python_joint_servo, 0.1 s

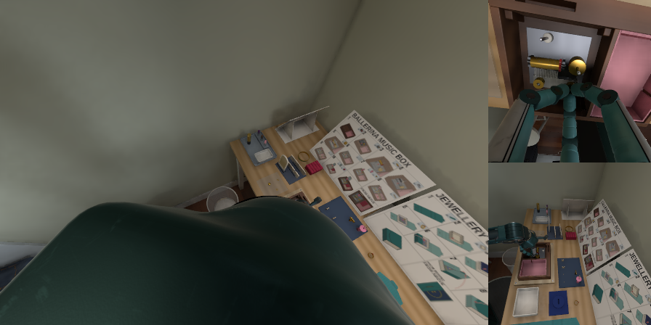R joints 41 -12 118 37 -90 115, 311 -109 832, 0 0 -100, -86 -50 0, 5, tips 0 -10 152, 10 6 153, -9 5 153. Torso joints 730. Base. Camera 88 30 1607, 43 22 -88, 45 -89 0
arm.servo_j([0.708, -0.215, 2.068, 0.654, -1.576, 2.004])
arm.gripper.move(0.005)
arm.move_thumb(0.000, -0.010, 0.152)
arm.move_index(0.010, 0.006, 0.153)
arm.move_middle(-0.009, 0.005, 0.153)
torso.move(0.730)
base.move(0.000, 0.000, 0.000)

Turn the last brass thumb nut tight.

arm.servo_j([0.710, -0.209, 2.043, 0.663, -1.583, 1.965])
arm.gripper.move(0.004)
arm.move_thumb(0.000, -0.010, 0.153)
arm.move_index(0.009, 0.005, 0.153)
